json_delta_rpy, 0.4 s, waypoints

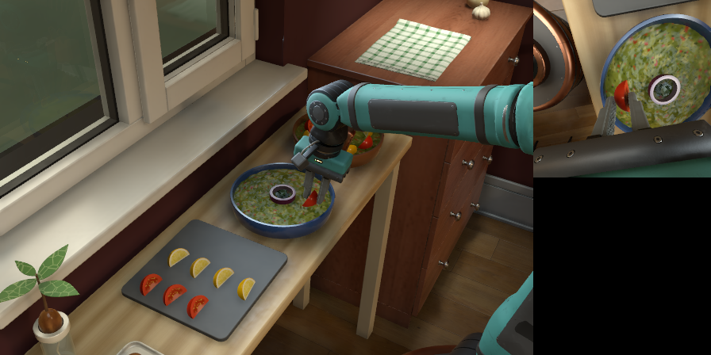R 494 -6 79, 12 4 -99, 96 27 13, 21. Camera -127 819 885, 54 -59 -60, -73 -68 0

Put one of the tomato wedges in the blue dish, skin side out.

{"arm": {"position": {"x": 1.2, "y": -8.3, "z": -27.4}, "rotation": {"roll": -0.7, "pitch": 0.1, "yaw": -5.0}, "grip": 0.18}}
